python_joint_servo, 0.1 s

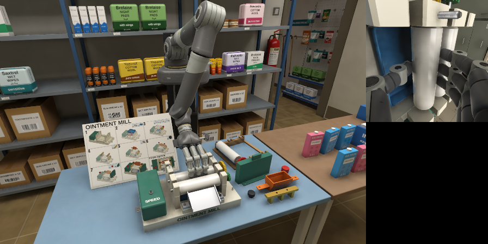R joints -32 65 -20 125 2 -67 41, 587 145 120, 65 30 -70, 64 28 71, 43, tips 0 -37 175, 30 29 178, 0 29 178, -30 29 178. Torso joints 969. Base. Camera 1247 192 664, -89 -13 -43, -13 99 -3
arm.servo_j([-0.566, 1.127, -0.357, 2.187, 0.030, -1.163, 0.708])
arm.gripper.move(0.043)
arm.move_thumb(0.000, -0.037, 0.175)
arm.move_index(0.030, 0.029, 0.178)
arm.move_middle(0.000, 0.029, 0.178)
arm.move_ring(-0.030, 0.029, 0.178)
torso.move(0.969)
base.move(0.000, 0.000, 0.000)

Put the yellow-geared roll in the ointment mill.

arm.servo_j([-0.566, 1.128, -0.357, 2.185, 0.027, -1.157, 0.708])
arm.gripper.move(0.047)
arm.move_thumb(0.000, -0.040, 0.175)
arm.move_index(0.030, 0.031, 0.178)
arm.move_middle(0.000, 0.031, 0.178)
arm.move_ring(-0.030, 0.031, 0.178)
